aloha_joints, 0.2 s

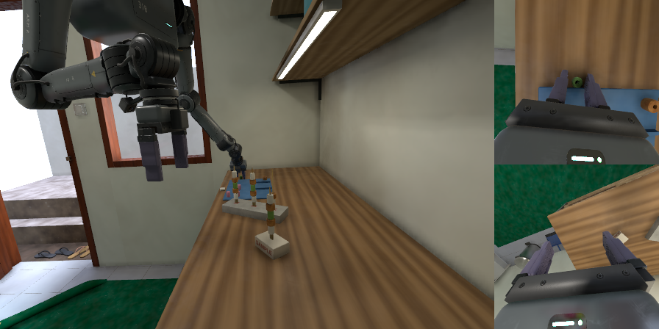R joints -33 -5 9 131 5 -98 -14, 239 -290 298, 0 0 -100, 0 100 0, 94. L joints -17 24 5 52 7 -38 -90, 163 620 22, -2 50 -86, 100 5 0, 33. Torso joints 735. Base. Camera 488 -696 394, -20 96 -21, 98 20 -6
[-0.299, 0.416, 0.086, 0.908, 0.129, -0.658, -1.571, 0.35, -0.570, -0.082, 0.149, 2.290, 0.081, -1.713, -0.252, 1.00, 0.735, 0.000, 0.000, 0.000]

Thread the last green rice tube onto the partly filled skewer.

[-0.299, 0.417, 0.086, 0.908, 0.129, -0.657, -1.570, 0.16, -0.570, -0.083, 0.149, 2.290, 0.081, -1.714, -0.252, 1.00, 0.735, 0.000, 0.000, 0.000]
